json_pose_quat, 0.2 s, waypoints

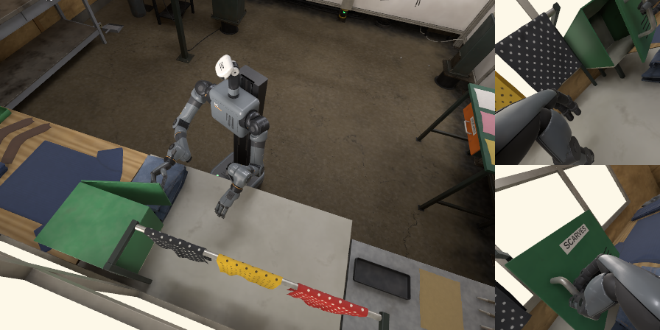R 694 81 1119, 57 79 -24, 81 -58 1, 2, tips 16 37 123, 24 53 124, 6 56 124, -13 56 121. L 537 381 1039, 24 2 -97, -97 -11 -24, 62, tips 17 -7 123, 27 -86 124, 6 -86 125, -16 -86 121. Base. Camera 849 749 2290, -41 -31 -86, -66 75 5
{"right": {"position": [0.694, 0.081, 1.119], "rotation": [0.278, -0.701, -0.362, -0.548], "gripper": 0.002, "thumb": [0.016, 0.037, 0.123], "index": [0.024, 0.053, 0.124], "middle": [0.006, 0.056, 0.124], "ring": [-0.013, 0.056, 0.121]}, "left": {"position": [0.537, 0.381, 1.039], "rotation": [0.086, -0.739, 0.662, -0.084], "gripper": 0.062, "thumb": [0.017, -0.007, 0.123], "index": [0.027, -0.086, 0.124], "middle": [0.006, -0.086, 0.125], "ring": [-0.016, -0.086, 0.121]}, "base": [0.000, 0.000, 0.000]}

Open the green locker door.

{"right": {"position": [0.685, 0.067, 1.118], "rotation": [0.283, -0.699, -0.367, -0.545], "gripper": 0.000, "thumb": [0.023, 0.074, 0.103], "index": [0.022, 0.034, 0.113], "middle": [0.006, 0.044, 0.119], "ring": [-0.013, 0.050, 0.119]}, "left": {"rotation": [0.086, -0.740, 0.662, -0.084], "gripper": 0.063, "middle": [0.006, -0.087, 0.125]}}
